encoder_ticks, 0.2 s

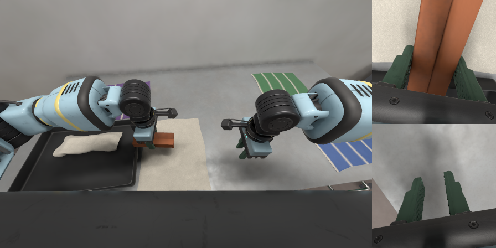R joints 115 51 -100 133 83 -83 -8, 363 -193 888, -1 0 -100, 100 0 -1, 27. L joints 100 36 -84 118 77 -94 -9, 415 124 877, 0 1 -100, -100 2 0, 51. Torso joints 415. Base. Head 0 55. Camera 182 0 1310, 57 0 -82, 0 -100 0
3357,2624,914,3557,2994,1105,1962,27,3189,2452,1097,3391,2930,979,1940,51,415,0,0,2048,2047,2674

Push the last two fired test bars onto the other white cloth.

3357,2625,914,3557,2994,1105,1963,27,3189,2452,1098,3393,2931,978,1941,11,415,-3,0,2059,2048,2673
